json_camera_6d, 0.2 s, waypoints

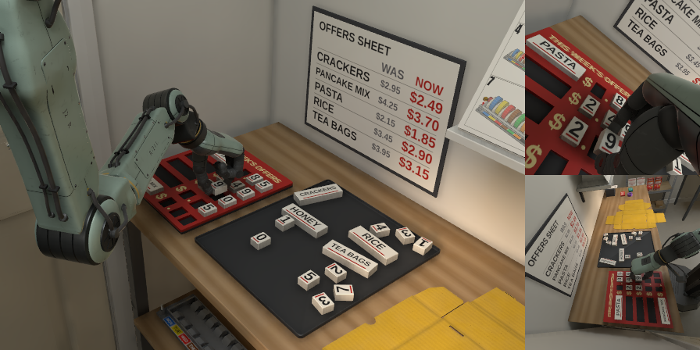R -100 19 1324, -1 84 54, 79 -33 52, 16, tips 20 31 149, 20 81 150, 8 52 86, -13 48 76. Camera 775, 2 -85 -53
{"arm": {"position": [-0.100, 0.019, 1.324], "rotation": [-0.618, -0.429, 0.659, 0.786, -0.331, 0.522], "gripper": 0.016, "thumb": [0.020, 0.031, 0.149], "index": [0.020, 0.081, 0.150], "middle": [0.008, 0.052, 0.086], "ring": [-0.013, 0.048, 0.076]}}

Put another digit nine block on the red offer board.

{"arm": {"position": [-0.100, 0.029, 1.330], "rotation": [-0.623, -0.428, 0.655, 0.782, -0.333, 0.527], "gripper": 0.012, "thumb": [0.020, 0.034, 0.149], "index": [0.020, 0.079, 0.150], "middle": [0.008, 0.052, 0.086], "ring": [-0.013, 0.048, 0.076]}}
